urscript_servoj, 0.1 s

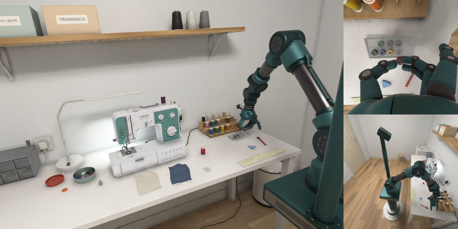R joints 10 38 108 -1 25 80, 599 -100 57, 17 -2 -99, 0 -100 2, 9, tips 0 -18 129, 35 87 140, 12 8 131, -12 10 131, -35 88 140. Camera -351 762 598, 89 -34 -32, -38 -92 -7
servoj([0.1753, 0.6559, 1.8782, -0.0088, 0.4395, 1.3993])
rq_move(238)
set_thumb([0.000, -0.018, 0.129])
set_index([0.035, 0.087, 0.140])
set_middle([0.012, 0.008, 0.131])
set_ring([-0.012, 0.010, 0.131])
set_little([-0.035, 0.088, 0.140])

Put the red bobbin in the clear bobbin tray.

servoj([0.1870, 0.7406, 1.7380, -0.0006, 0.6039, 1.3845])
rq_move(255)
set_thumb([0.000, -0.015, 0.128])
set_index([0.035, 0.088, 0.140])
set_middle([0.012, 0.007, 0.130])
set_ring([-0.012, 0.007, 0.129])
set_little([-0.035, 0.087, 0.141])
